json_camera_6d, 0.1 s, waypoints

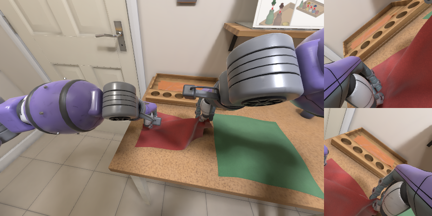R 124 32 354, 0 74 67, 16 -66 73, 0, tips 16 46 121, 26 55 125, 4 56 124, -12 51 122. L -45 68 444, 0 74 67, -29 64 -71, 0, tips 17 -44 120, 21 -58 124, 4 -59 123, -13 -58 122. Base. Head 8 42. Camera 361, 0 -74 -67
{"right": {"position": [0.124, 0.032, 0.354], "rotation": [-0.987, -0.108, 0.118, 0.160, -0.660, 0.734], "gripper": 0.000, "thumb": [0.016, 0.046, 0.121], "index": [0.026, 0.055, 0.125], "middle": [0.004, 0.056, 0.124], "ring": [-0.012, 0.051, 0.122]}, "left": {"position": [-0.045, 0.068, 0.444], "rotation": [0.958, 0.192, -0.212, -0.286, 0.642, -0.712], "gripper": 0.000, "thumb": [0.017, -0.044, 0.120], "index": [0.021, -0.058, 0.124], "middle": [0.004, -0.059, 0.123], "ring": [-0.013, -0.058, 0.122]}, "base": [0.000, 0.000, 0.000], "head": [0.139, 0.734]}

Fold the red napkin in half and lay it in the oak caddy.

{"right": {"position": [0.124, 0.033, 0.355], "rotation": [-0.986, -0.109, 0.128, 0.168, -0.666, 0.727], "gripper": 0.000, "thumb": [0.019, 0.068, 0.109], "index": [0.020, 0.038, 0.117], "middle": [0.005, 0.048, 0.121], "ring": [-0.012, 0.051, 0.122]}, "left": {"position": [-0.044, 0.069, 0.445], "rotation": [0.959, 0.191, -0.208, -0.282, 0.641, -0.714], "gripper": 0.000, "thumb": [0.019, -0.064, 0.111], "index": [0.020, -0.041, 0.118], "middle": [0.005, -0.053, 0.121], "ring": [-0.013, -0.055, 0.122]}, "base": [0.000, 0.000, 0.000], "head": [0.136, 0.744]}
